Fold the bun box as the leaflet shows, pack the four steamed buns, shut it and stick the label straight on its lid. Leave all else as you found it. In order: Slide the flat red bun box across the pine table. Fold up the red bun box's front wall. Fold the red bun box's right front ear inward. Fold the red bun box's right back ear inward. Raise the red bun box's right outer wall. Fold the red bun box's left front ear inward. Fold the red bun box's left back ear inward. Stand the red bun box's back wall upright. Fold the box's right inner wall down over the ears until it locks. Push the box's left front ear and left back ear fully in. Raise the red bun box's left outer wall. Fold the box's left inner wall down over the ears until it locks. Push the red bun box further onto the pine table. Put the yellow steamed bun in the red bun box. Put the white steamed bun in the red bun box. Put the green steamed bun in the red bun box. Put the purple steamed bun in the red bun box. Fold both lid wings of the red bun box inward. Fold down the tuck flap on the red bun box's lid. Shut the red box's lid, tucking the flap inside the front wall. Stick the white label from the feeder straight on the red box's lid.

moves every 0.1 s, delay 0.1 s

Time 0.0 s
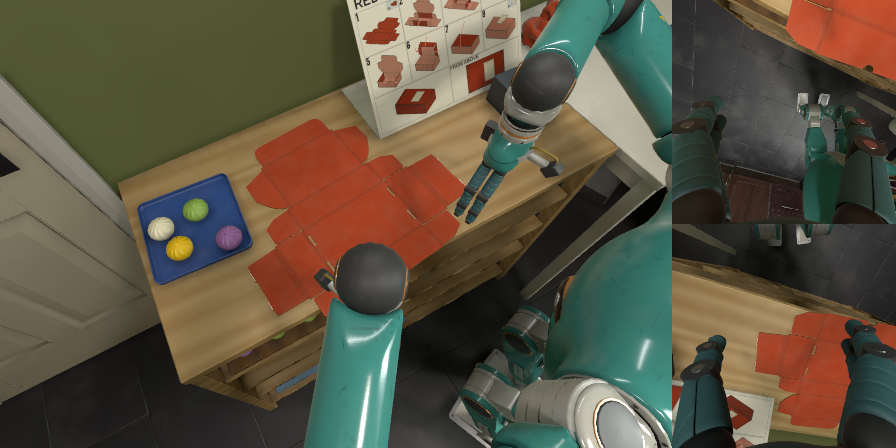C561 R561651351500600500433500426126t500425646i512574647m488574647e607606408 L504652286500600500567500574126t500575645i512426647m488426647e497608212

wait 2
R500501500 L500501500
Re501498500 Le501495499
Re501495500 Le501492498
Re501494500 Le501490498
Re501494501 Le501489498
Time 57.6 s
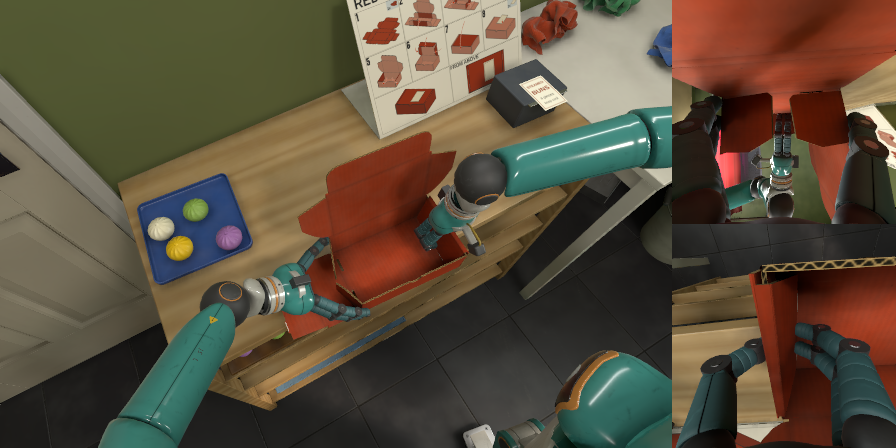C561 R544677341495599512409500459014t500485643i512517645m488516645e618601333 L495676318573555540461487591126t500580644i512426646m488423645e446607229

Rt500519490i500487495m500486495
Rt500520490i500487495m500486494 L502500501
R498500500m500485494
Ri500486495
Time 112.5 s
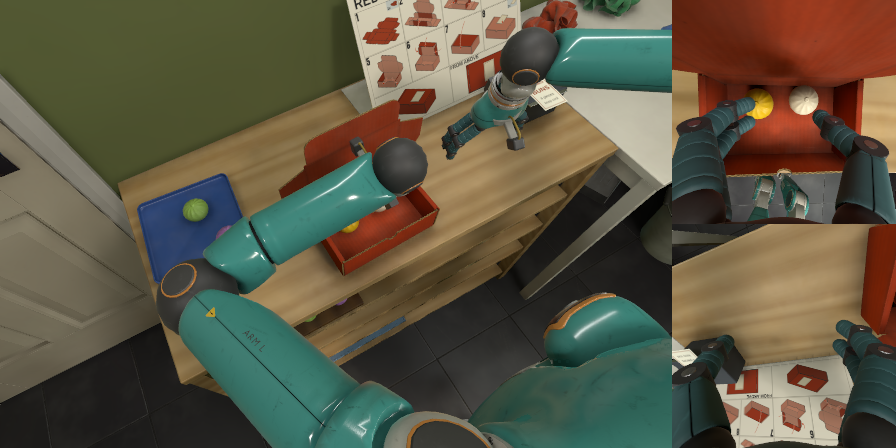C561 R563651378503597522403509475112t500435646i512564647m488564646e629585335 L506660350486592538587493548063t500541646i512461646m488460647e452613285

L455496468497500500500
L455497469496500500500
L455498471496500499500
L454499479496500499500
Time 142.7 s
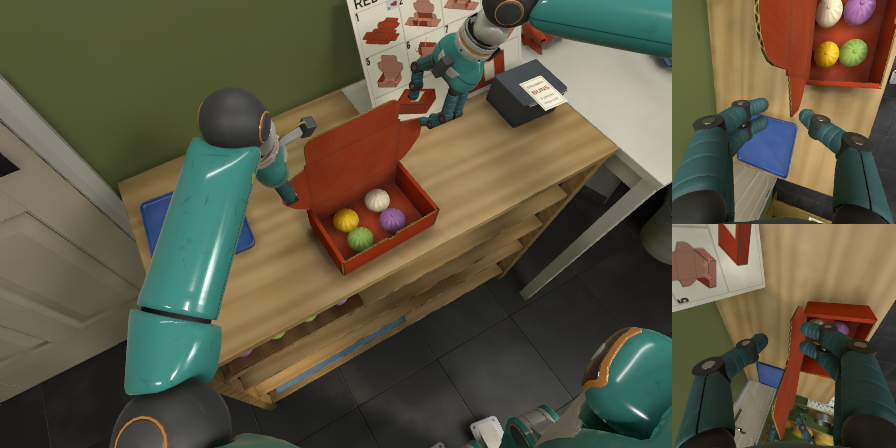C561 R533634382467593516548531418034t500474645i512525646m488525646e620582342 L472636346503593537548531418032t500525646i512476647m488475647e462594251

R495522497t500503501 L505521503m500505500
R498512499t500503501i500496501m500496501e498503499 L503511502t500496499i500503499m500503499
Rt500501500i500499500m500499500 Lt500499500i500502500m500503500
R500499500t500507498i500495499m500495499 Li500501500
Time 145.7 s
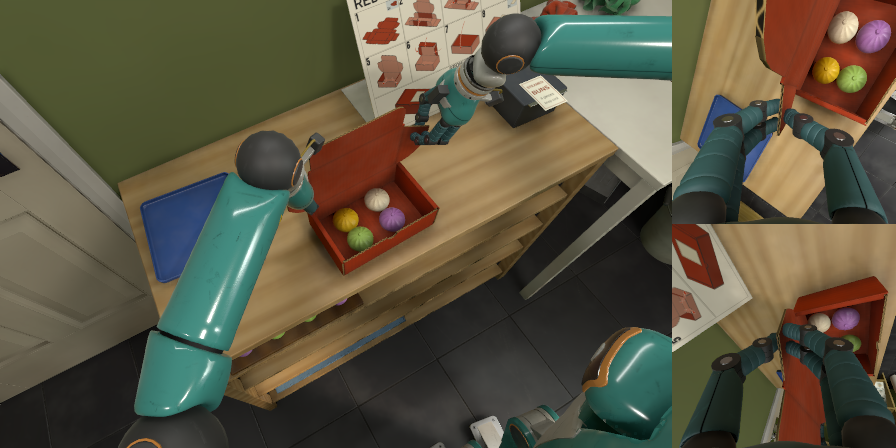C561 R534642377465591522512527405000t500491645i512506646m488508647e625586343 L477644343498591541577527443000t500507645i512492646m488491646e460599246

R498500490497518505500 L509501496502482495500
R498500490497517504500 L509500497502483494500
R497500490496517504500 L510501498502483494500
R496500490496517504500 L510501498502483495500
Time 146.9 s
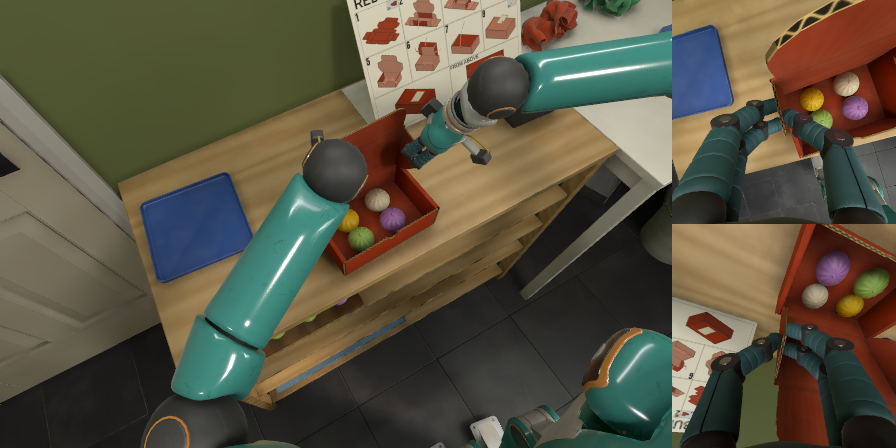C561 R530643366473590534436509424000t500490645i512508647m488503646e620585342 L487645341484590540598509518000t500507645i512488647m488494645e463604251

R501510486504507505500i500490495 L512511492507493501500
R505516482509504507500 L513516487511497504500
R507520481513501509500 L513520485514499506500i500516494
R507522482515500509500 L511523486515499508500
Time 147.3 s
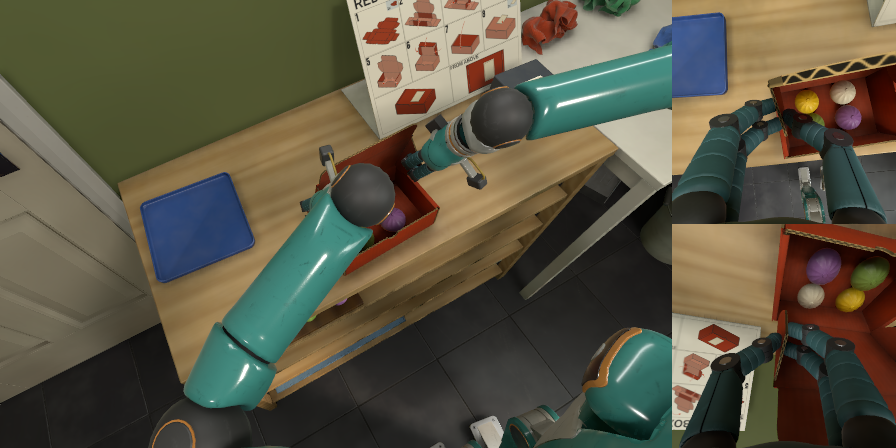C561 R531646362471586543426508433000t500490645i512509647m488503645e621587342 L491648337477585547594508532000t500506645i512487648m488493646e463609248

R507523485515500509500 L509524487516500508500
R506523487514501509500e504521500 L507524489515501507500
R507519491509503509500i500488495m500497499 L503521490512498503500
R507514496503506508500 L499516492508494498500e500510490
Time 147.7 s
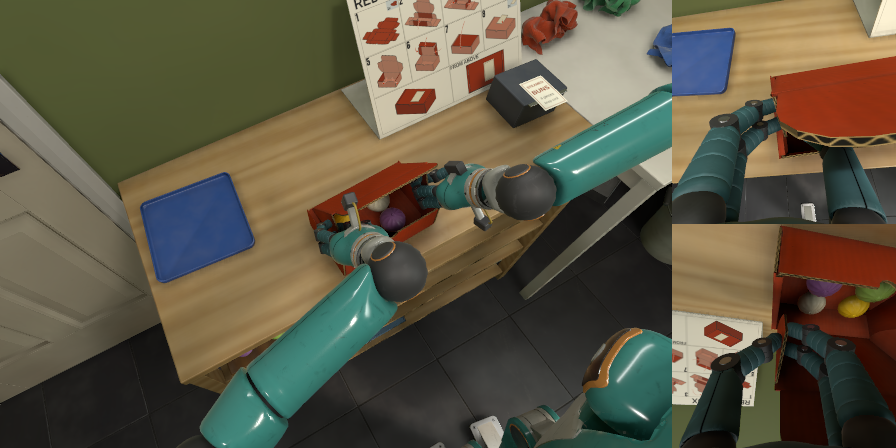C561 R535655356461569561423511437000t500491645i512509647m488503645e625595343 L494656332466569564592511537000t500506645i512488647m488493646e462618239

R505507499 L499509496e500501496
R502502499500501501500t500512495i500492496m500494498 Lm500509496e500499499
L499503499499500500500
hold
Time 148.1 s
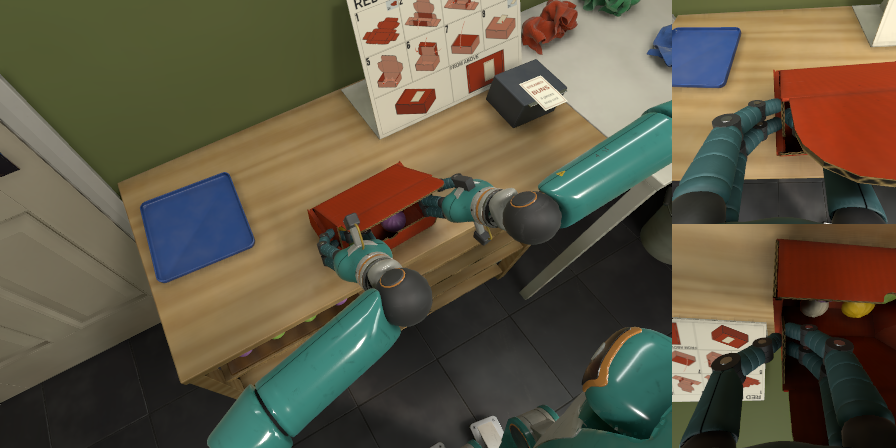C561 R537658355459564565419507442000t500491645i512507647m488506646e627599343 L494660330464564568590506542000t500507645i512491647m488492646e462620237

hold
Lt500493496i500508496m500506497
Lt500498499i500503499m500502499
Lt500501500i500499500m500499500
Lt500502500i500498500m500498500
Lt500503500i500497500m500497500
Lt500504500i500496500m500495500
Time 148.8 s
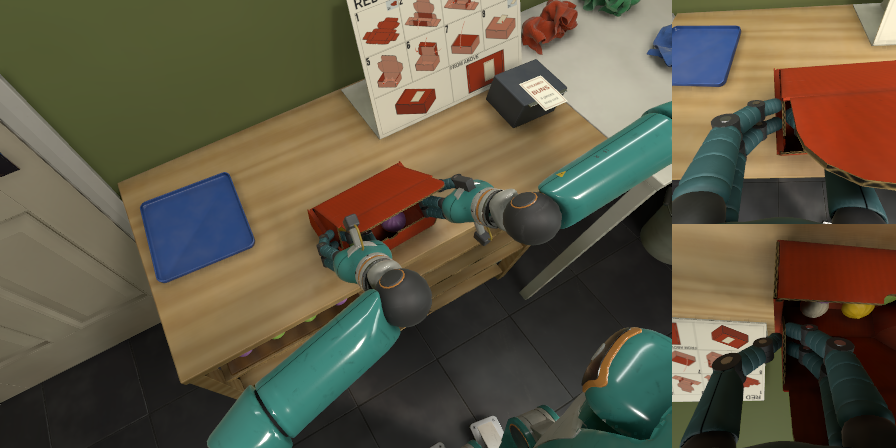C561 R537659355459564565419507442000t500492645i512508647m488506647e627599343 L494660330464564567590506543002t500509646i512490647m488491646e462621237

Lt500509500i500493500m500492500
Lm500493500
hold
hold
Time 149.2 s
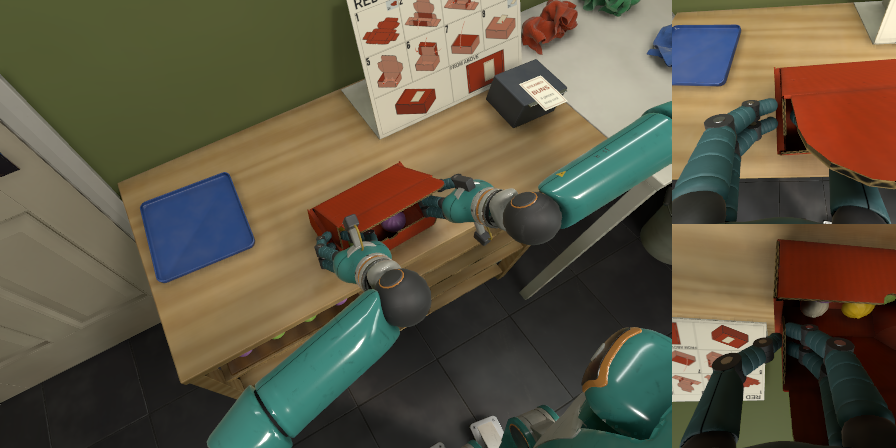C561 R537659355459564565419507442000t500492645i512508647m488506647e627599343 L494661330464565567590507542017t500518645i512483647m488484646e462621237

L500498498t500504500i500496500m500496500
L504490488t500505500i500495500m500495500
L504482477t500504500
R500501500 L487485474
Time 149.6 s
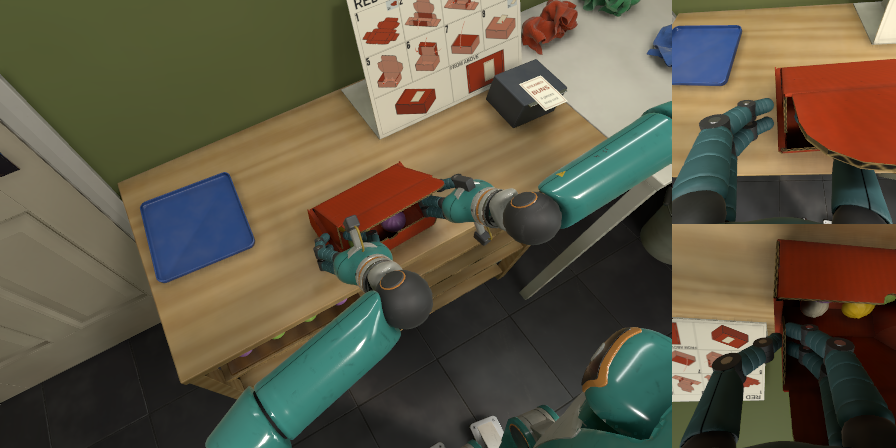C561 R537659355459564565419507442000t500492645i512508647m488506647e627599343 L495658326464565567590507542026t500522645i512479647m488479646e461619234

L470494478
L468498491499502497500
L476498504498506494500t500504500i500496500m500496500
L482496514497509490500t500509500i500491500m500490500
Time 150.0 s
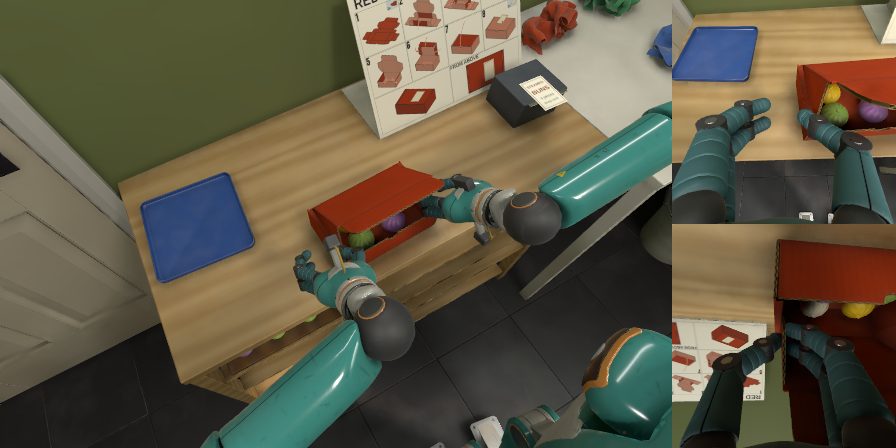C561 R537659355459564565419507442000t500492645i512508647m488506647e627599343 L486655319466565567591505541029t500524645i512478647m488478646e456611223

L483494518497511487500m500491500
L484494520497511486500i500494500
L485495520497511486500
L488497520497512486500t500501500
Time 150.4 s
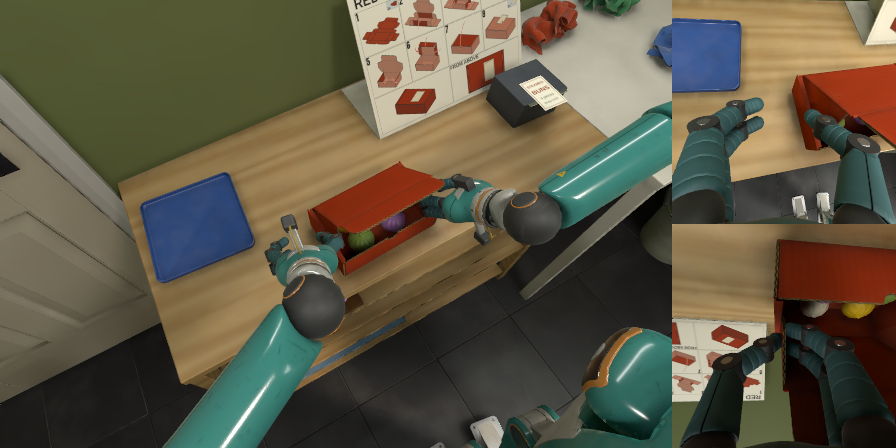C561 R537659355459564565419507442000t500492645i512508647m488506647e627599343 L479653326487572568596490528045t500532646i512469647m488469647e454601218

L489498521497512486500t500504500i500496500m500496500
L493500523497511486500t500510500i500490500m500491500
L498500525497512486500i500491500m500491500
L505501526497512485500
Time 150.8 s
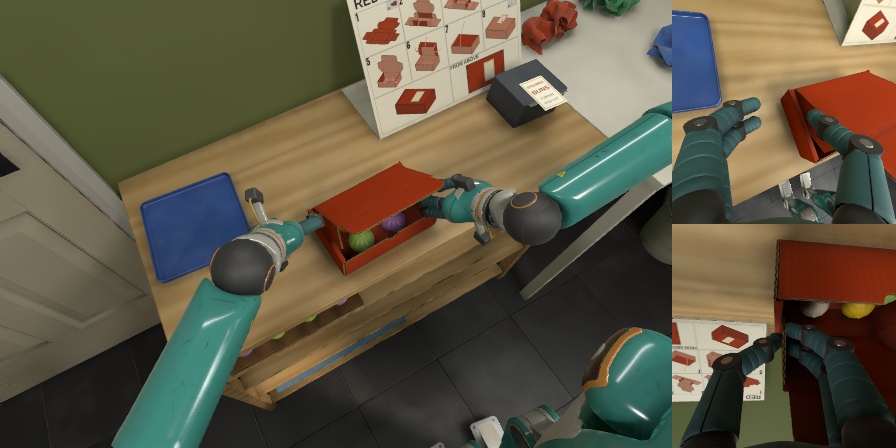C561 R537659355459564565419507442000t500492645i512508647m488506647e627599343 L474652335514574566595471512054t500536646i512465647m488465647e454599222

L509501528497512486500
L515503528497512487500
L520503528498511488500
L529506528498508490500
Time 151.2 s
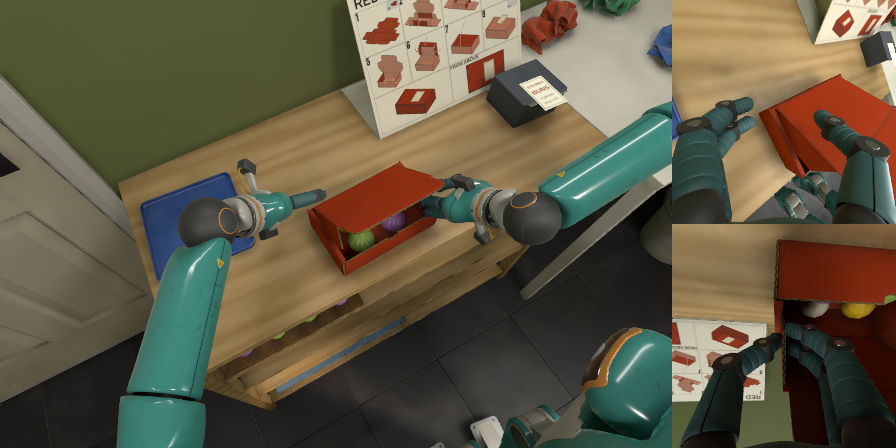C561 R537659355459564565419507442000t500492645i512508647m488506647e627599343 L478652347541571558587452497066t500542646i512459647m488459647e458607237

L537508529498506492500
L542510529498505494500
Rt500508496i500493497m500494498 L542510528499504495500t500501500i500499500m500499500
Rt500503499i500498499m500498499 L536512524499503496500
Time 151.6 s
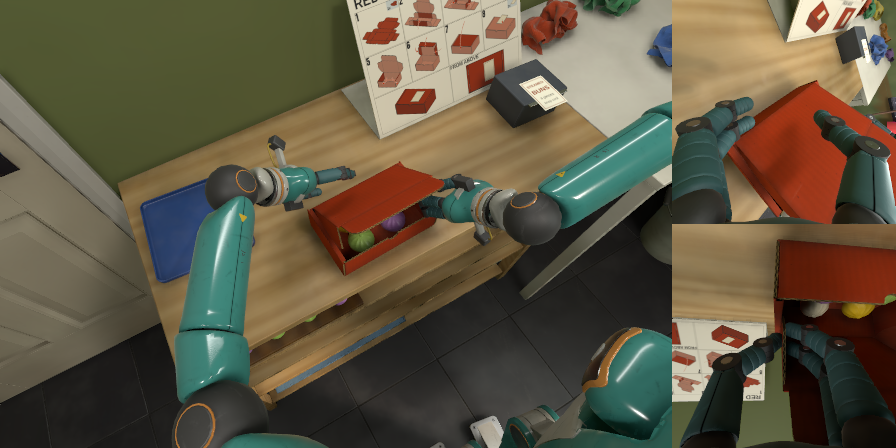C561 R537659355459564565419507442000t500492645i512508647m488506647e627599343 L496656361557565550579439489066t500542646i512459647m488459647e470614258

R501499499t500499500i500501500m500501500 L528513517500503497500
R506490490t500498500i500502500m500502500 L517511506501502498500
R511482482t500497500i500503500m500503500 L509508496501501499500
R509485485t500496500i500504500m500504500 L503504494
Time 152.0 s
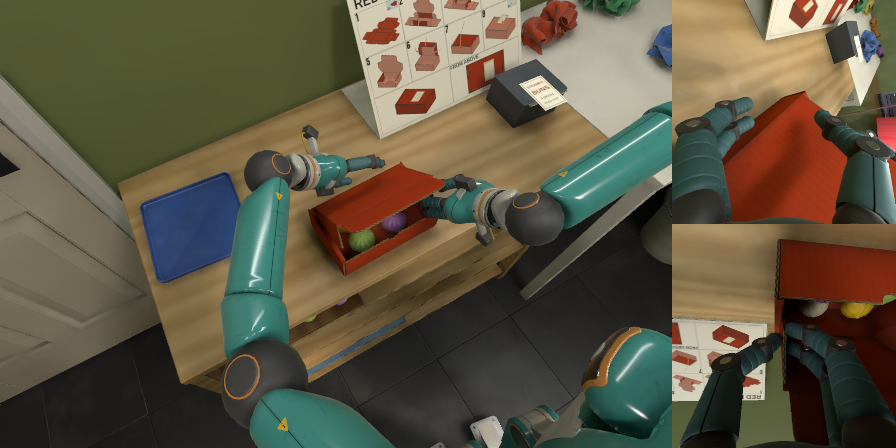C561 R538657354459565565419507442002t500490645i512510647m488508647e627599343 L506660367562563548576436486067t500543646i512459647m488458647e475617264

R504495494500501500500t500488500i500511500m500513500 L500501497
Rt500488500i500512500m500514500
hold
hold
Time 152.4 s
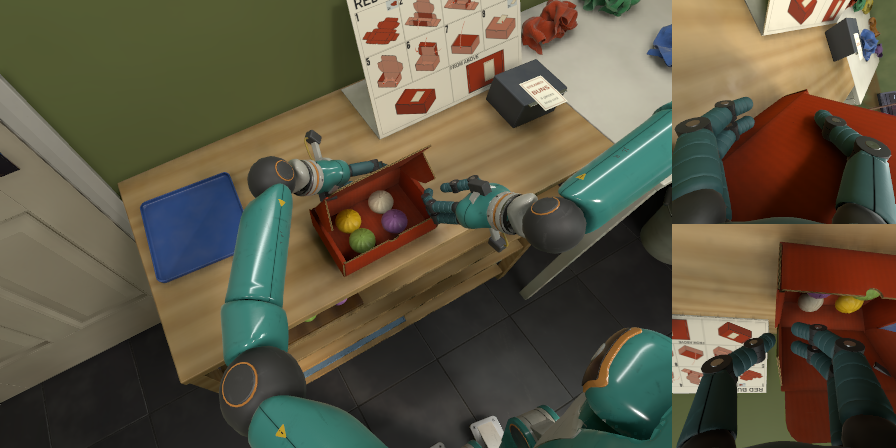C561 R540654350459564565419507442025t500478645i512520647m488520647e628597344 L507661365562562548576436486068t500543646i512458647m488458647e474618262

hold
hold
R499499500 L500501499
hold
hold
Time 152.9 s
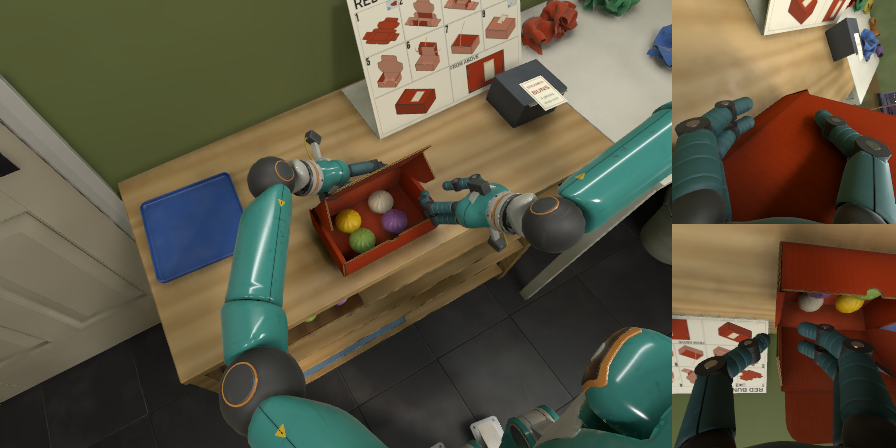C561 R540653350459564565419507442030t500476645i512523647m488523647e628597343 L507661365562562548576436486068t500543646i512458647m488458647e474618262

hold
R519489493
R534478488
R528473490499501501500
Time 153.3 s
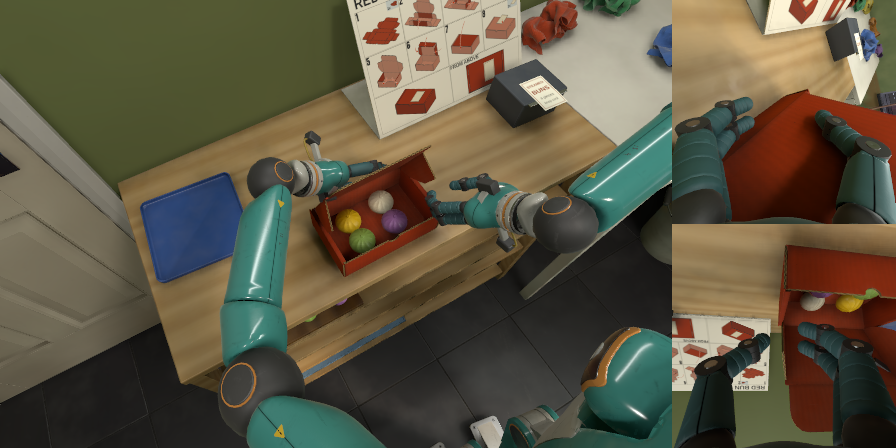C561 R545650348459564565419507442030t500476645i512523647m488523647e631596344 L507661365562562548576436486068t500544646i512458647m488458647e474618262

R512473494498502503500t500498500i500501500m500501500
R500472497495504507500e506484501
R495473497493506510500i500501500e504487500
R493475496491507512500
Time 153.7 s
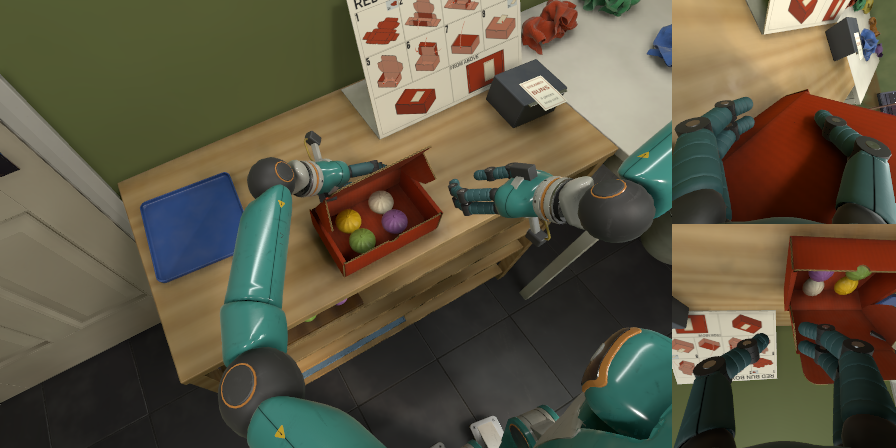C561 R550638346457565563416498445033t500474645i512524647m488524647e638589345 L507662365562562548576436486068t500543646i512458647m488458647e474618262

R492477495490508513500
R492482495490508513500
R491484495491508513500i500501500m500501500
R491486495491508513500
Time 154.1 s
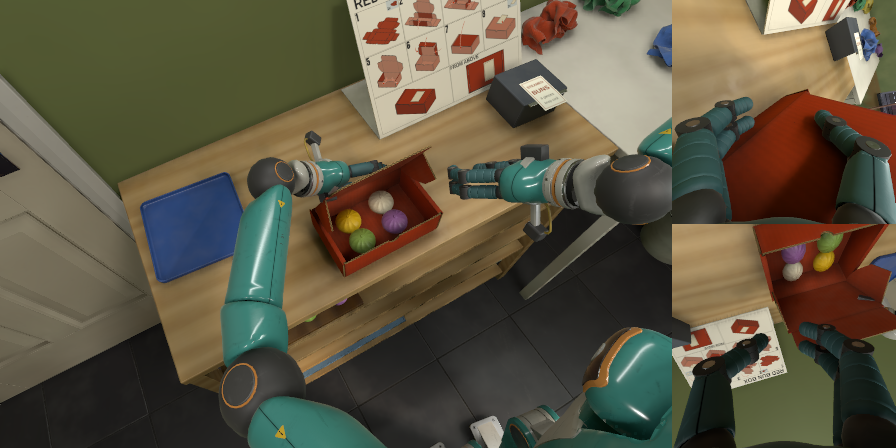C561 R546629343452565559413475457033t500474645i512524647m488524647e639588345 L507661365562562548576436486068t500543646i512458647m488458647e474618262

R491487495490508514500
R491488495490508514500
R491490495491508514500
R490493495491508514500
